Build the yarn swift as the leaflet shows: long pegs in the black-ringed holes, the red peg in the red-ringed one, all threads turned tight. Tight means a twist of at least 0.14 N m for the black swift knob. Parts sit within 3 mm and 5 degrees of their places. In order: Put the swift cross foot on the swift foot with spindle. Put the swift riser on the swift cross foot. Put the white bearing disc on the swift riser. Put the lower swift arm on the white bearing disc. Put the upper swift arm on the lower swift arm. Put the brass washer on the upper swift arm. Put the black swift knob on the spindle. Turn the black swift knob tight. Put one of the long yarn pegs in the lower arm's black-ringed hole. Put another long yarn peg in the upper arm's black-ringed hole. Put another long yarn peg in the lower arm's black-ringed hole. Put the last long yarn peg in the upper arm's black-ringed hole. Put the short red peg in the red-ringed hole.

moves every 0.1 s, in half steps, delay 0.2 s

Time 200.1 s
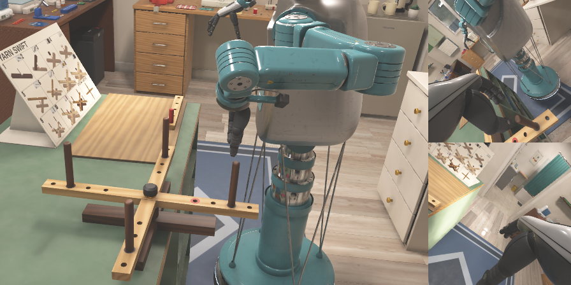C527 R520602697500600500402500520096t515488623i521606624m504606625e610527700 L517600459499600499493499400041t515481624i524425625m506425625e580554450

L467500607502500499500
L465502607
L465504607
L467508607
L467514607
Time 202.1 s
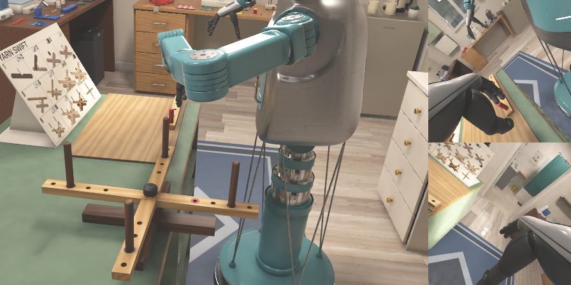C527 R520602697501600500402500520096t515488623i521606624m504606625e610527700 L483624566500600500493500400042t515481624i524425625m506424625e498573474

L482526553
L490516531e485504529
hold
hold
L500502500
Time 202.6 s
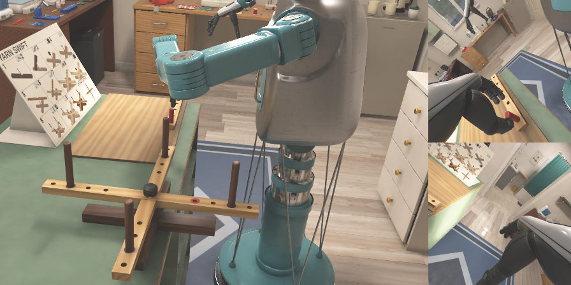C527 R520602697500600500402500520096t515488623i521606624m504606625e610526700 L479629578500600500493500400042t515481624i524425625m506424625e491576485

hold
L500502500t500497500i500503500m500502500
L496512499t500494500i500505500m500504500
L491526499i500505500
L490538501500498500500t500495500i500505500m500504500
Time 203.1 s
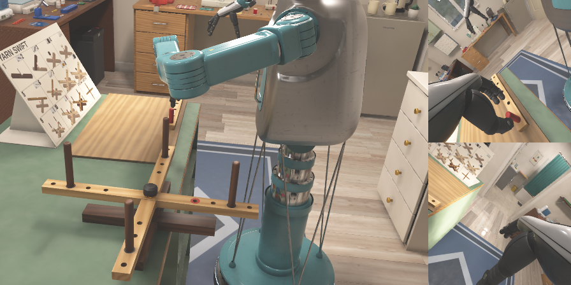C527 R520602697500600500402500520096t515488623i521606624m504606625e610526700 L479630578500600500493500400037t515479624i524427625m506426625e491577485

L492542501t500496500i500505500m500504500
L494538500t500496500i500505500m500504500
L497528499500500500500t500496500i500505500m500504500
L500514500t500496500i500505500m500504500
L500504500t500496500i500506500m500504500
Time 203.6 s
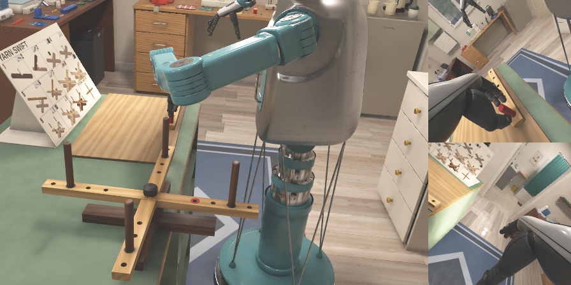C527 R520602697500600500402500520096t515488623i521606624m504606625e610526700 L477640578500600500494500400023t515472624i524435626m506432625e491581486

Lt500496500i500506500m500504500
Lt500496500i500506500m500504500
Lt500496500i500506500m500504501
Lt500496500i500506500m500504501
Li499506500m500505500
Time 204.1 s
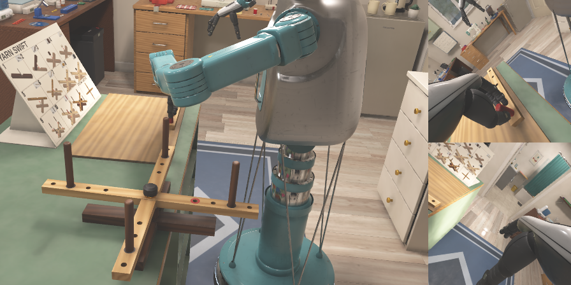C527 R520602697500600500402500520096t515488623i521606624m504606625e610526700 L477640578500600500494500400011t515466624i524444626m506438625e492581486

Lt500497499i499502499m500501499
Lt501493498i499503498m500502498
L500490500t501491497i499503498m500503498
L500472500t501490497i500500499m500506498
L500452494t500493498
